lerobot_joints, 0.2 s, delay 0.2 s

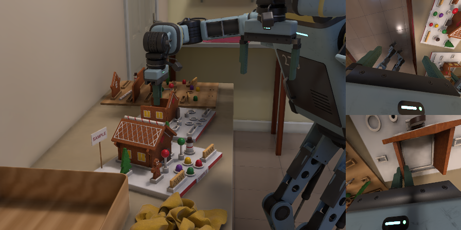R joints 102 39 -80 92 -98 93 -89, 537 -209 61, 0 0 -100, 61 79 0, 7. L joints 147 58 -100 118 -66 98 -80, 401 271 265, 0 0 -100, 64 -77 0, 110. Torso joints 434. Base. Camera 920 1105 501, -30 -89 -34, -95 32 -1
{"right_j1.pos": 102.2, "right_j2.pos": 38.6, "right_j3.pos": -80.5, "right_j4.pos": 92.5, "right_j5.pos": -98.5, "right_j6.pos": 92.8, "right_j7.pos": -89.5, "right_grip.pos": 6, "left_j1.pos": 147.5, "left_j2.pos": 58.2, "left_j3.pos": -100.3, "left_j4.pos": 117.8, "left_j5.pos": -65.7, "left_j6.pos": 98.1, "left_j7.pos": -80.5, "left_grip.pos": 100, "t1.pos": 434.4, "forward.pos": 0.0, "left.pos": 0.0, "turn_left.pos": 0.0}

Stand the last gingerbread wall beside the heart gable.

{"right_j1.pos": 102.2, "right_j2.pos": 38.6, "right_j3.pos": -80.5, "right_j4.pos": 92.4, "right_j5.pos": -98.5, "right_j6.pos": 92.8, "right_j7.pos": -89.5, "right_grip.pos": 14, "left_j1.pos": 147.5, "left_j2.pos": 58.2, "left_j3.pos": -100.3, "left_j4.pos": 117.8, "left_j5.pos": -65.7, "left_j6.pos": 98.1, "left_j7.pos": -80.5, "left_grip.pos": 100, "t1.pos": 434.4, "forward.pos": 0.0, "left.pos": 0.0, "turn_left.pos": 0.0}
